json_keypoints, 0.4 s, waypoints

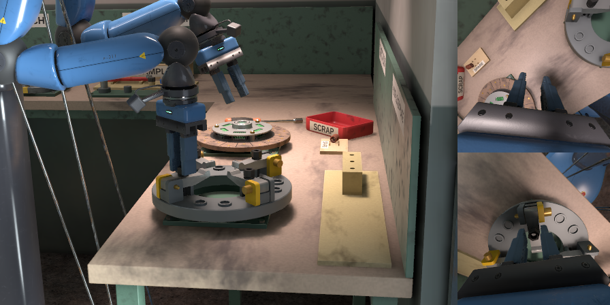R 265 -236 108, 0 0 -100, -56 83 0, 28. L 400 66 177, 38 -18 -91, -85 -45 -27, 30. Base. Camera 228 -1557 511, 9 96 -28, 99 -10 -2
{"right": {"points": [264.8, -235.4, 227.9, 277.9, -255.7, 108.0, 251.4, -216.2, 107.9]}, "left": {"points": [354.5, 88.6, 286.2, 378.6, 55.2, 170.8, 421.3, 77.7, 184.1]}, "base": [0.0, 0.0, 0.000]}

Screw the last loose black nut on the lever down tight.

{"right": {"points": [264.4, -235.8, 227.6, 288.4, -237.2, 107.7, 240.9, -234.8, 107.6]}, "left": {"points": [354.5, 88.7, 286.1, 378.7, 55.2, 170.7, 421.4, 77.7, 184.0]}, "base": [0.1, -0.1, 0.000]}
